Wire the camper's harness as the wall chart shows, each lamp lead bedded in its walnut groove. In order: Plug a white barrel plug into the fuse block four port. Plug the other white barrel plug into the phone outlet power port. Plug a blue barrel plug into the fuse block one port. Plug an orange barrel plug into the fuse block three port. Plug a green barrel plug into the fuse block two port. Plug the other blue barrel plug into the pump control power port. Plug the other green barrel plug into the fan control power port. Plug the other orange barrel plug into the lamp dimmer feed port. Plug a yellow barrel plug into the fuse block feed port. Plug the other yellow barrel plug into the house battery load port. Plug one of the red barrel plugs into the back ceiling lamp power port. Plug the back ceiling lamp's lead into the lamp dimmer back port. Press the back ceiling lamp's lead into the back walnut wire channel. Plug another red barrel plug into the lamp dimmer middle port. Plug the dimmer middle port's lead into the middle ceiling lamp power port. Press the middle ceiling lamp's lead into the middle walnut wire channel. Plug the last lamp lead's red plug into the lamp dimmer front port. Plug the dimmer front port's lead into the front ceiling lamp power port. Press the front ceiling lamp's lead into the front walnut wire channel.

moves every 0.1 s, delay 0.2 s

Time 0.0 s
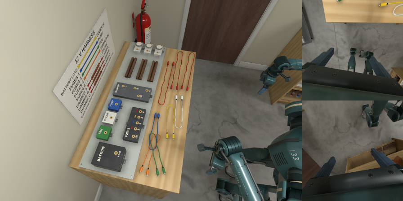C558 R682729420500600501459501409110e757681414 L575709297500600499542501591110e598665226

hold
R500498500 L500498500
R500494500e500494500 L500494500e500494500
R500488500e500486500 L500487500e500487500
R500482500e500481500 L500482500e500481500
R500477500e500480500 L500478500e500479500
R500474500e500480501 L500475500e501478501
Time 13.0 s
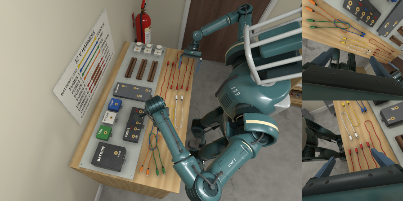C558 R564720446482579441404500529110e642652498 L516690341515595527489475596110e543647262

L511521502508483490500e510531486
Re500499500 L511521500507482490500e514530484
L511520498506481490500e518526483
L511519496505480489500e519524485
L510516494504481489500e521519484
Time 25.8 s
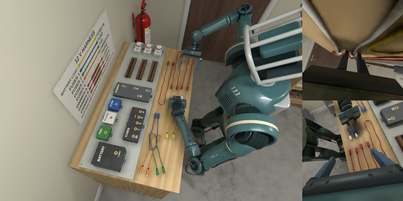C558 R564720446482579441404500529110e642652498 L548753413508557582401500510024e567731298

L500500500
L501500500
L501500501500500500476
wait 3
L500498500
L500487500
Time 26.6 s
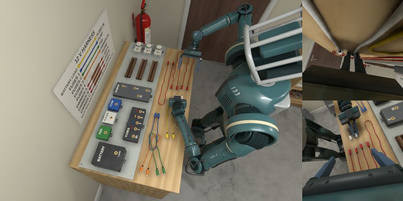C558 R564720446482579441404500529110e642652498 L549753414508557582401500510013e567731298

L500473500
L499458500499501500500
L497447498498503502500
L490450493496508509500e465478506
L484462488493514515500
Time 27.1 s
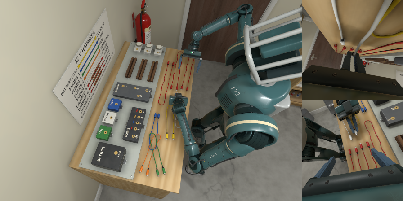C558 R564720446482579441404500529110e642652498 L548742414508557581401500510012e564730299

L480477485491518518500
L478488484491519519500
L477496484491518519500
L476497484490518519500
L476497483490519520500
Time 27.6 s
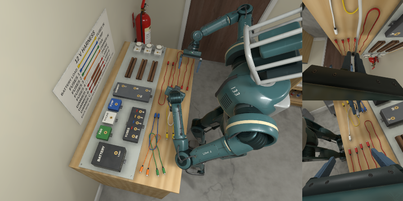C558 R564720446482579441404500529110e642652498 L540724407511570571410477536012e546716300

L476497484491519520500
L477496484491518519500
L476496483490518519500
L475496484490518520500
L474496484491519520500
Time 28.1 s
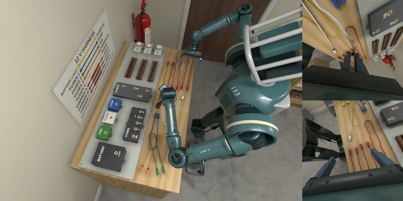C558 R564720446482579441404500529110e642652498 L527722398503584554441458569012e536703299

L475496484491519520500
L475495484490518520500
L475495485490518520500
L474495484490518519500
L474494484491518519500
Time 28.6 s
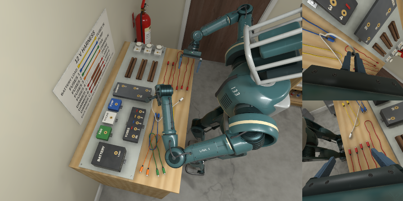C558 R564720446482579441404500529110e642652498 L513720389486591539486459590012e531692297

L475494485491519520500e498485487
L475495486491519520500e499486487
L474497486490518520500e500488487
L474506488491517518500
L475517491492515516500
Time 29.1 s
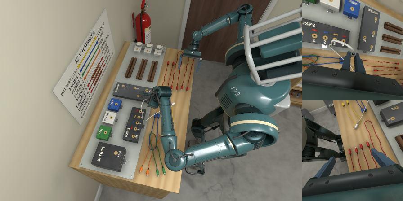C558 R564720446482579441404500529110e642652498 L499717381465588531531480593012e530684291

L482528496496509510500
L489533501499504504500
L495530503
L497521502
L498511501
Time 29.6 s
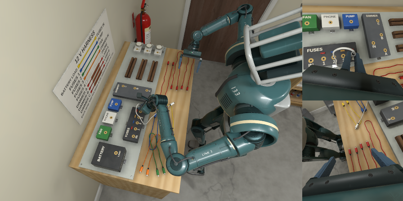C558 R564720446482579441404500529110e642652498 L488728377452582530553500585012e532687287

hold
hold
hold
hold
hold
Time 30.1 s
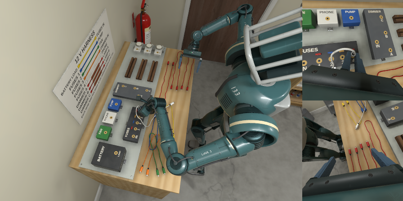C558 R564720446482579441404500529110e642652498 L488734378452582531553499585012e533690288

hold
L502507503
L504513505
L504512504
L502508501
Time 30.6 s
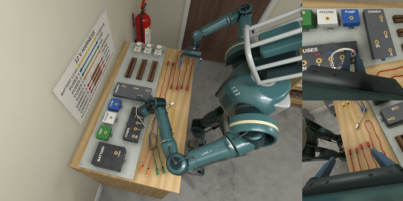C558 R564720446482579441404500529110e642652498 L488735378452582531553499585012e533690288

L500506500
L499505500
L499503501
L498503501499500500500e498497502
L499505501
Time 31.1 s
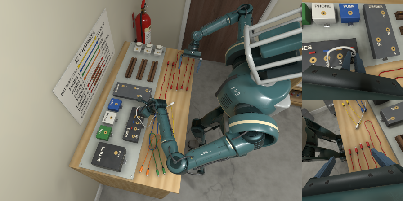C558 R564720446482579441404500529110e642652498 L489739379452582531553499585012e533692289

L500506500499500499500
L500509500499500497500
L500511500
L500513500499500498500
L500514500498500498500
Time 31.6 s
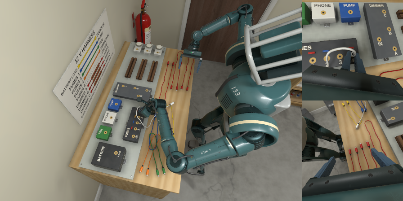C558 R564720446482579441404500529110e642652498 L488740379452583530553500585012e533692290

L500513500
L501510500499500498500
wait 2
L501505500
L501500500
L501499500
